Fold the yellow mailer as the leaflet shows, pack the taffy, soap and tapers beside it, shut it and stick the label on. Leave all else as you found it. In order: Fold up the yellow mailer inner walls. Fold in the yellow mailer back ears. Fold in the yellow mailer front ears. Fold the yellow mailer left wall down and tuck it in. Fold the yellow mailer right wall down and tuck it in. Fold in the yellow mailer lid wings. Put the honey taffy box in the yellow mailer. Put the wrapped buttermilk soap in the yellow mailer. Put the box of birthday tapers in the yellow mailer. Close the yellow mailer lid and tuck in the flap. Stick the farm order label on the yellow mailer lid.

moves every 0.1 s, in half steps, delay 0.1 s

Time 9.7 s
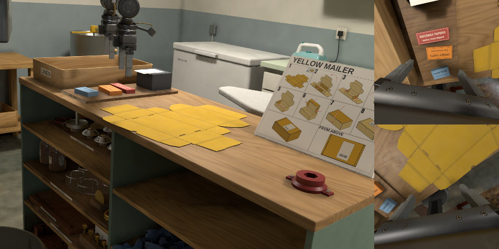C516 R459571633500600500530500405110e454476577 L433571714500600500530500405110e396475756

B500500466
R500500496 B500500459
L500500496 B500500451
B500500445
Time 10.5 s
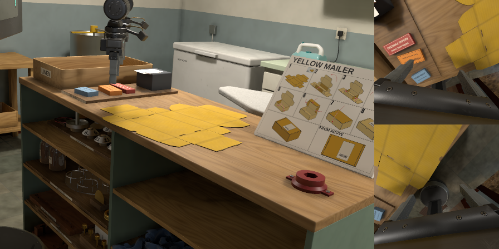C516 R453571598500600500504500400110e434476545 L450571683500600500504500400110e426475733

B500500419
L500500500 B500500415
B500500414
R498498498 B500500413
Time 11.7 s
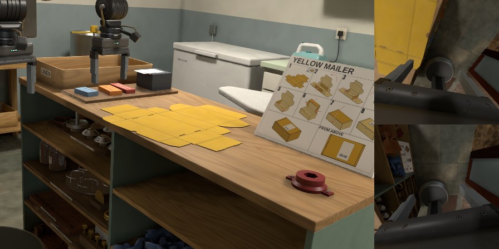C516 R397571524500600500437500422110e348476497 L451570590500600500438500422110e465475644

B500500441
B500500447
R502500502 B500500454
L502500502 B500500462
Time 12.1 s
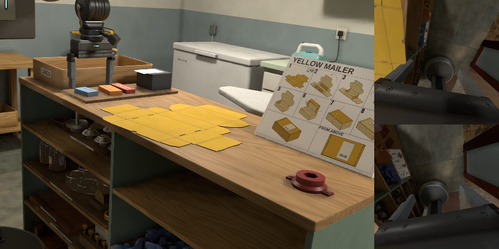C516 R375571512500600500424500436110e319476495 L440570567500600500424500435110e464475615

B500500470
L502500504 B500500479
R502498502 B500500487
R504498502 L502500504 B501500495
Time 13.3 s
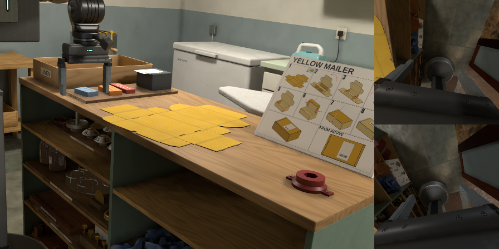C516 R375571494500600500419500442110e321476481 L444570544500600500419500442110e473475591

B565500500
B567500500
B570500501
B572500501
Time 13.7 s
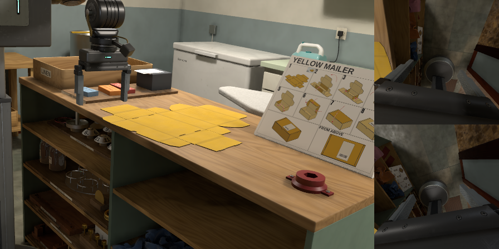C516 R391571473500600500419500442110e337476460 L460570523500600500419500442110e489475570

B571500501
B569500501
B568500501
B564500500
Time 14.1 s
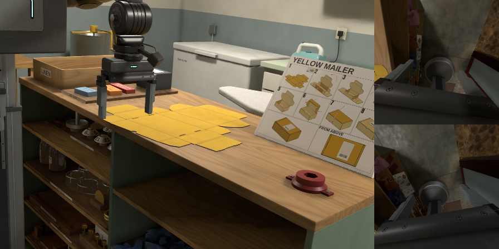C516 R409571449500600500419500442110e354476436 L478571499500600500419500441110e506475547

B560500500
B553500501
B547500501
B538500500
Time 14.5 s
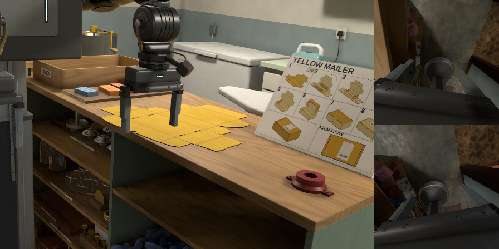C516 R424571429500600501419500442110e369476416 L493571479500600500419500441110e521475527

B530500500
B522500500
B513500500
B504500501
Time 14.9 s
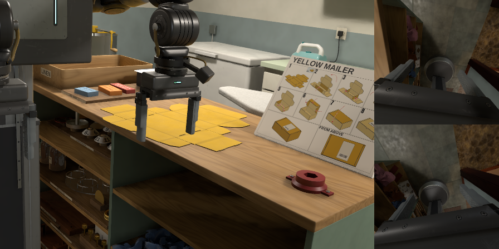C516 R432571417500600501419500441110e378476405 L501571467500600500419500441110e529475515

B500500505
B499500512
B500500519
B500500527
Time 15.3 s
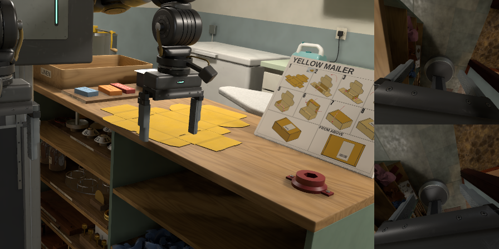C516 R434571418500600500420500440110e380476404 L502570469500600500420500440110e530475517

L504502500 B500500533
R504500500 B500500541
B500500547
R500498504498498500500 L500498504 B500500553
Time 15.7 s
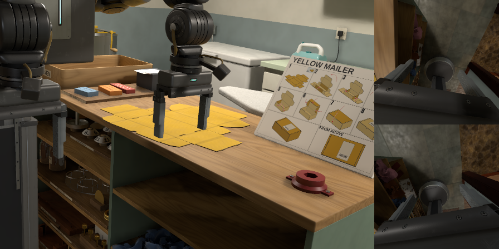C516 R448571423500600500427500432110e398476404 L509571481500600500427500432110e532475535

B500500558
R502500502 L502500502 B500500563
B500500569
B500500574
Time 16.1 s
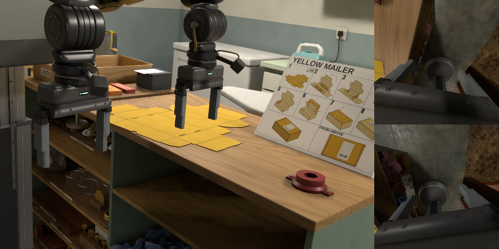C516 R464571433500600500438500422110e416476406 L517570499500600500438500422110e532475553

B500500577
B500500580
L500500502 B500500582
R500500500 B500500586
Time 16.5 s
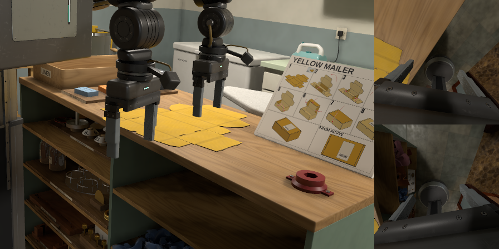C516 R487571451500600500457500410110e445476414 L524571528500600500456500410110e527475583

B500500587
B500500588
B500500589
B500500589
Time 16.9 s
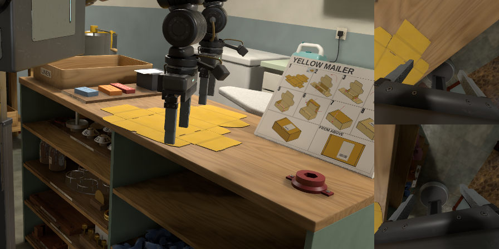C516 R507571477500600500480500402110e476476431 L524571561500600500480500402110e513475615

B500500589
B500500588
B500500585
B500500583
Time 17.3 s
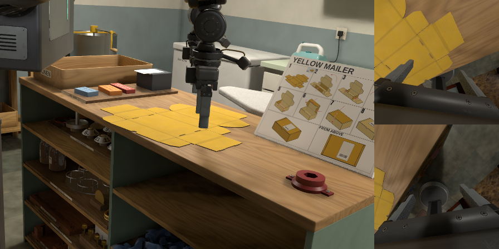C516 R520571508500600500506500400110e502476456 L516571593500600500505500400110e491475643

B500500581
B500500577
B500500572
B500500567
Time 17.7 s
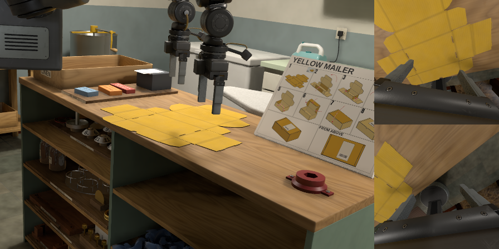C516 R525571539500600500529500404110e519476484 L501571621500600500528500404110e465475663

B500500562
B500500557
B500500551
R500500498 B500500546
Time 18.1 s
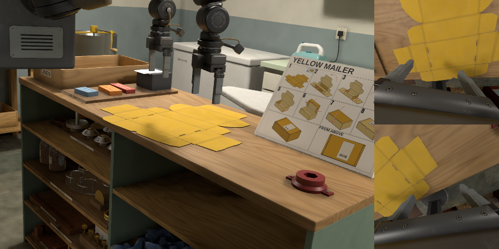C516 R524571563500600500546500411110e528476508 L485571639500600500545500411110e442475674

L500500498 B500500538
R500500496 B500500532
L502498496 B500500525
B500500518
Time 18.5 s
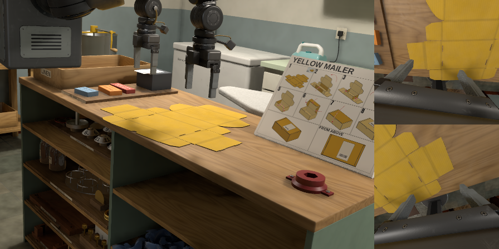C516 R520571578500600500556500417110e531476524 L473571649500600500555500417110e427475679

R502498496 B500500511
L502500498
R500500498
hold
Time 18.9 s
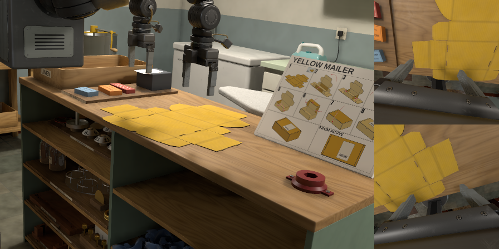C516 R519571582500600500559500419110e532475528 L469570652500600500559500419110e422475680

hold
hold
R526534498502492502493 L477534512498492498493
R552568496502486502486 L456570523498486498486
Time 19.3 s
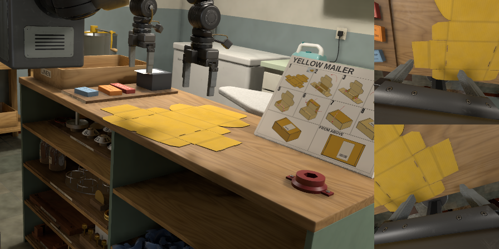C516 R519571582500600500559500419110e532477528 L470571651501600500559500419110e421476681

R573592493502482504500 L444596532496480498500
R572592497504480502480 L448596532496480498484
R571596495506480502500 L446596530496480498500
R561596492504482502500 L450596524496482496500e460570531
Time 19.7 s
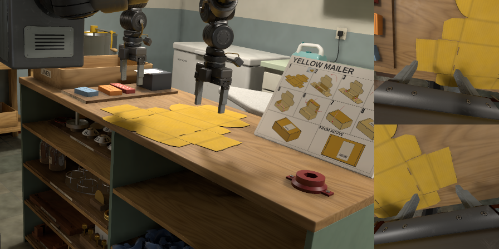C516 R531586582498600501567503426090e535487527 L461586656502600498567497426090e415487688

R545598493504488502500e503564510 L461598517498486498500e476566520
R528598496 L477596512
R514574499 L492572505
R506550500500498498500 L496548502
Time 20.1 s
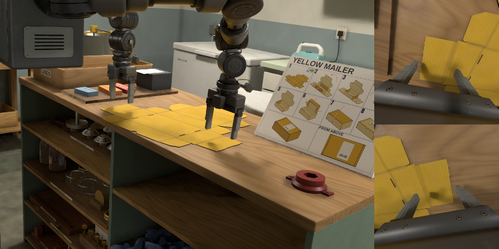C516 R540604580496600503573505432090e536499528 L453604660503600497574495433090e411500692

R500518500 L500520500500500498500
R498506500
hold
hold
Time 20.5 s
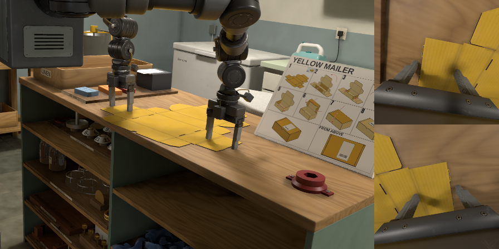C516 R541610580497600503574504433090e536503530 L453610661504600497574495433090e411504692

R494504506 L504504494
R487502509 L509502491
R483502513 L513502485
R483502515 L515500483
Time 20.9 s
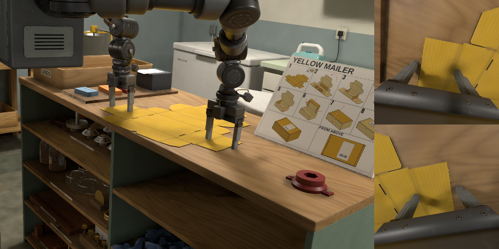C516 R541610581498600502574503433091e536503530 L453610660503600498574497433091e412504691

R487500511 L513500487
R491498507 L509498493
R491490507 L506490494
R491478507 L506478494
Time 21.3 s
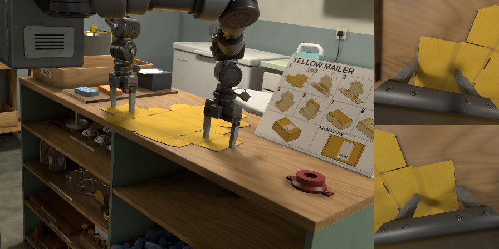C516 R539610582498600502574503433091e535504531 L455610659503600498574497433092e414504690

R489464509504500504500 L509464493496500496500
R485456511506500506500 L513454489494500496500
R481454515 L517452483
R479456518 L522456480
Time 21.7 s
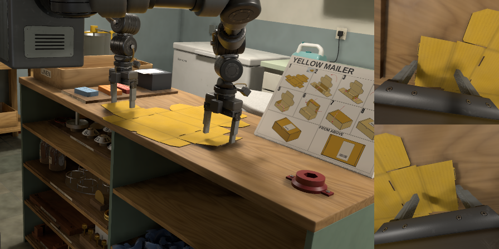C516 R538605583497600503574505433091e536500530 L455605658503600497574495433092e413501691

R476464520 L524462480
R481470519 L521470482
R496480504 L504480496
R517496487 L483496515e469492516
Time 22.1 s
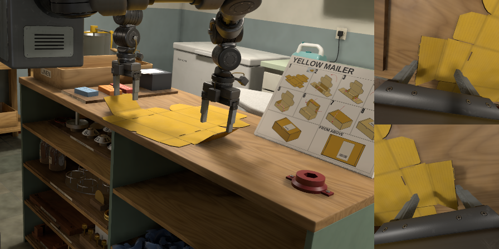C516 R536598585496600504574505433091e535495530 L458598656503600496574495433092e414496690

R532522472500500500500 L468522530500500498500e462510519
R532546470 L466546530502500500500e475526514
R520562479 L479562518
R506562494 L496562506
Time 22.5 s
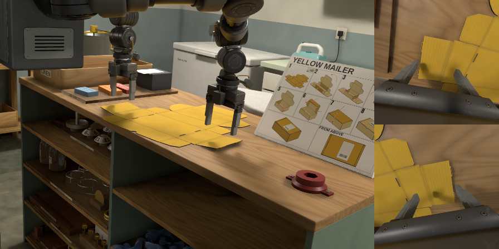C516 R540601581496600504574506433090e536498527 L453601660504600496574495433090e410498692

R489544509 L511544491
R481516519 L521516482
R481484519 L519484481498500498500
R485464511502500502486 L511464487496500496486
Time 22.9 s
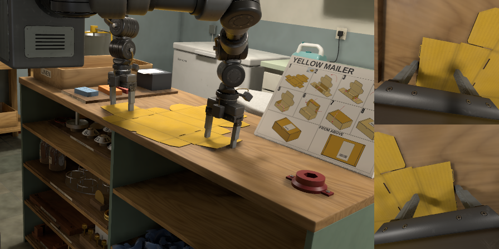C516 R539610582495600504574506433090e536504529 L455610659504600496574495433090e412504691

R485448513509500509500 L513448487491500489500
R485446513517500517473e511468459 L515444487485500483477
R481460517520498524500e513482453 L517456485480500478500
R487476511522500526487 L515474489478500476488
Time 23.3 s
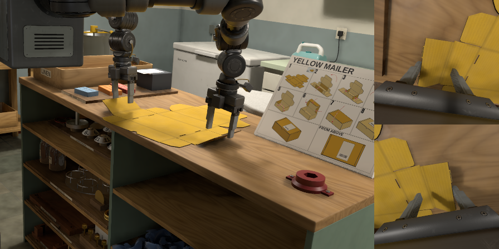C516 R538601583492599508573511433066e537498526 L456601658508599493574489433065e408499693

R495482508520500524500 L506484494480500476500
R498484504520500522487 L504484496480500476487
R496494502520500522500 L502492498482500477500
R498506498518500521488 L502504498482500479488
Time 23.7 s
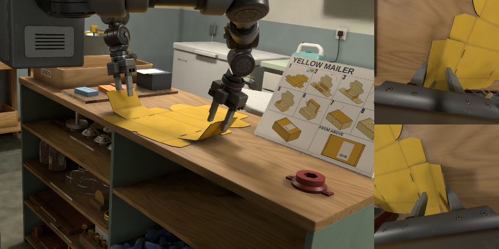C516 R536596585476594522570533437040e539500515 L458597656524594478570467437041e392502699

R500512498517500519500 L500512498481500481500
R502514500517500517479 L502514500481500481478
R504522498511500513500 L496522504e468524504
R504526494506500506485 L492526505494500494485
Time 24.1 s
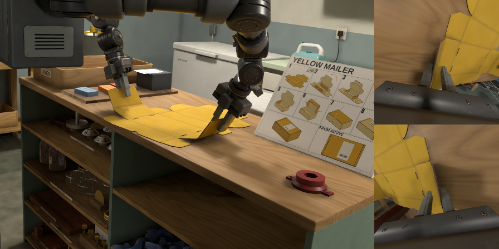C516 R536598585465588532565547441015e540505511 L458598656535588468565453441015e383507700

R504518494 L494520504
L494510504
hold
hold
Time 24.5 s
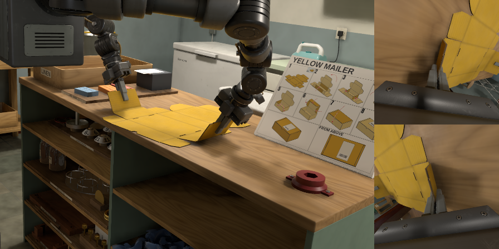C516 R536602584462586534564551442002e540508510 L457602657538586465563448442002e381510701

hold
R496476504487500485500 L502476496513500515500
R489450509476500474500 L511452489524500528500
R478428522470500466500 L526428478530502534500
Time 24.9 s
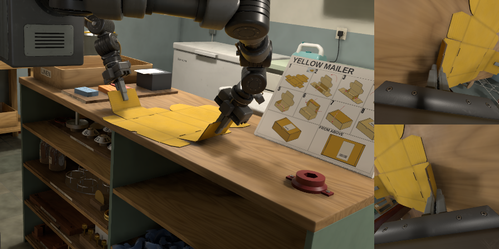C516 R536601584463587533564549441002e540507511 L457601656536587467565451442002e382509700

R466426530472500468500 L537428467530502532500e638406456
R451432545472500470500e471424594 L547432455528502532500
R442442552472500470500e457428615 L556442450530502532500
R438458558470500468500 L562456444528502532500
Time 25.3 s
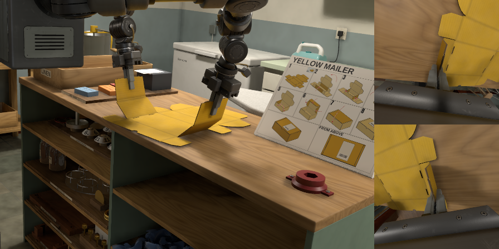C516 R530588590484597515572522434002e537492524 L463588651517597485572478435002e407492693

R440472556472498470500 L560474444528500530500
R451484545480498476500 L545486455520500522500
R472492526489500487500 L528492472513500511500
R500500498500500500500 L500500500500502498500
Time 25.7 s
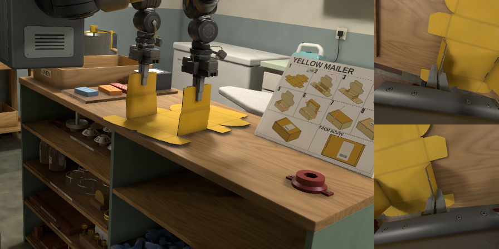C516 R519581600502600498574497433002e526483548 L474582641497600502574503433002e434483673

R519504481509500511500 L481504517491502489500
R532506470515500517500 L466506530485502483500
R534508468517500519500 L464506531485500483500
R532510470517502519500 L468510530485500481500
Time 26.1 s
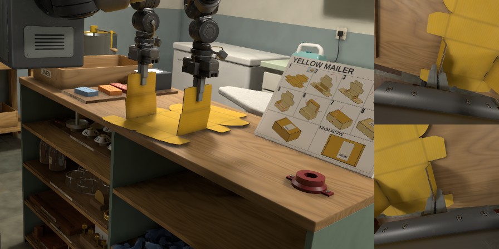C516 R522582598499600501574502433002e529485543 L472582643501600499574498433002e429484678

R530516470515502517500 L470516528483500481500
R528518472515502517500 L470520526483500481500
R528520474515500517520 L470520526485500483520
R526518478517500519500 L474518524483500481500
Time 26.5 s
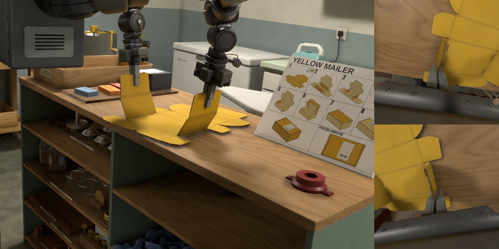C516 R528585592485598513573520434002e536491525 L465585649515598486572480434002e408492692

R521516482519500519500 L481514519483500481500e419530534
R513508489513502513500 L489508511487500485500
hold
R500500500502500502500
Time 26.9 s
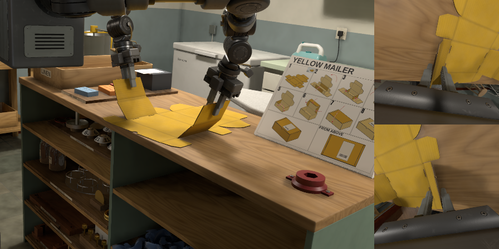C516 R532588589475594523570534437022e539495517 L462588652525594477569466436022e396496697

hold
R500500500500500500500
hold
hold
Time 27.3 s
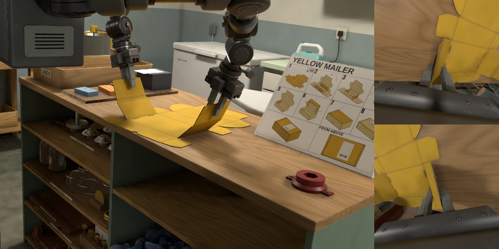C516 R532588589475594523569534437022e539495517 L462588652525594477569466437022e397496697

hold
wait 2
R498500502
hold
hold
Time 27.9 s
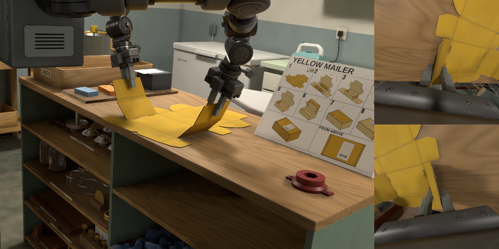C516 R532588589475594523570534437022e539495517 L462588652525594477569466437022e397496697

hold
R528502528 L526502528
R556502556498500500505 L554504556500500502506
R577504574496500496500 L573504578504500504500
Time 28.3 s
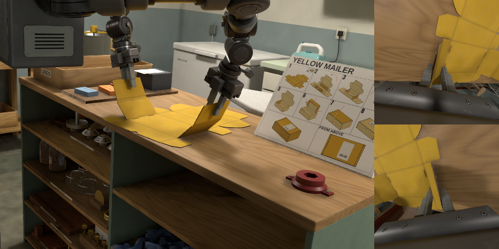C516 R533588590475594523570534437022e538496518 L463588653525594477569466436022e397496697

R575508574493500491526 L571508575507500509526
R557516566487500485500 L566516557513498513500
R532524560483500481531 L560526530517498517526
R498538550484500479500 L550540498519500519500e607502442
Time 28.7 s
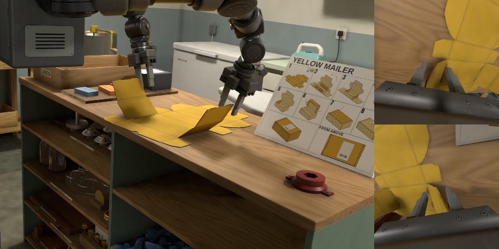C516 R547590605480597517571526435055e530498545 L478590668519597482572474435055e413496691

R473552540484500479526 L542552475519500519526e607512434
R464566527483500481500 L533562466519500517500e593530437
R470570522485500483508 L526568470515500515508e578542444
R481572513491500489500 L515570483509500509500
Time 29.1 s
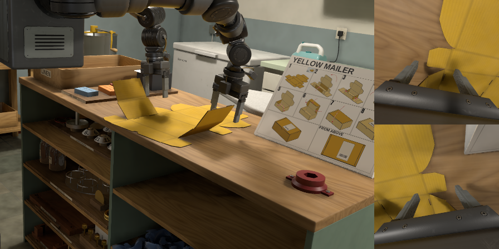C516 R543600613493600506574509433090e521505558 L486601664507600494574491433090e431501678

R487560509 L511560491
R489536509 L509538491
R485514511 L513514485
R487502511 L513502487500500500500
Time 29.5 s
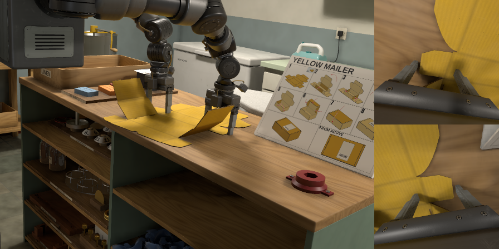C516 R541610614496600503574505433091e518511562 L488610662504600497574495433091e435506675

R492500505 L509500491
R494492506 L507492492
R494482506 L507480492
R491468507504498504500 L509466491496500496500
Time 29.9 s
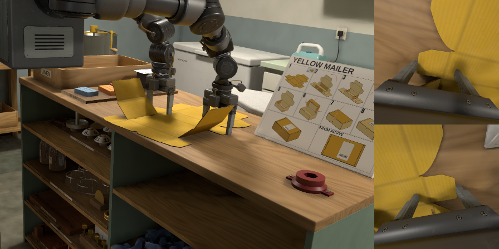C516 R540610615497600503574504433092e517510563 L489610661502600498574497433092e437506673

R487460509 L511458489494500494500
R483458513 L515456485
R483464515 L515464485
R498486502 L502484498500500498500
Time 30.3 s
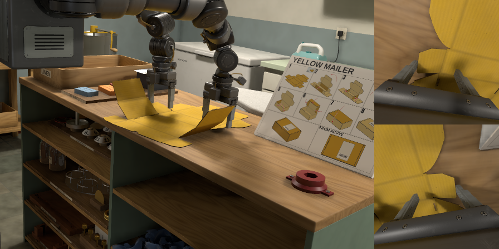C516 R539603616497600504574505433091e518506562 L490604660504600496574495433091e436502674

R513512487500500502500 L485512513500500500500
R522542480 L478540520
R517552487 L485552515
R500540500 L500540500
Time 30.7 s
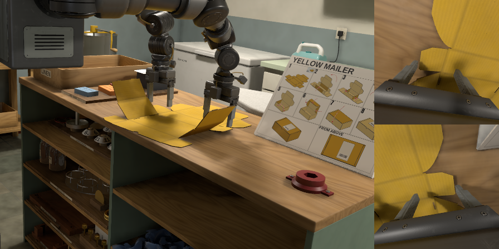C516 R540604615496600503574505433090e519507561 L488604661504600497574495433090e434503675

R487514511 L511516489
R483486513502500500500 L515486485
R487468509504500502500 L511468487498500498500
R483454515508500507500 L515452485495500492500
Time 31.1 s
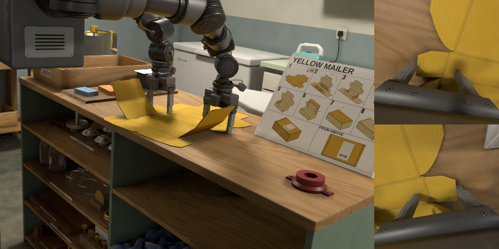C516 R540609616496600503574505433091e518511562 L489609661504600496574495433091e436506674

R478448520509500511494 L521448482489500487494
R472450524515500517500 L526450476485500483500
R470454526518500521478 L528454474480502478478e466482530
R472464524522500526500 L528462474478502476500
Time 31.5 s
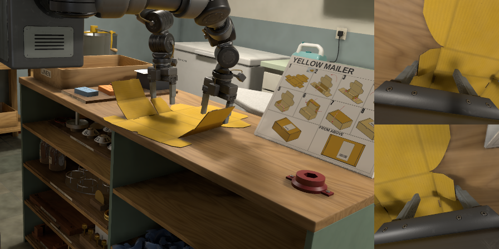C516 R536600619490599509573513433085e521505559 L493600658510599491574486434085e433502677

R474472524524500528477 L528470476476500474477
R476488522524500526500 L524488478476500474500
R476498522522500524473 L524500480478500474474
R476518520517500519500 L521518482483500481500
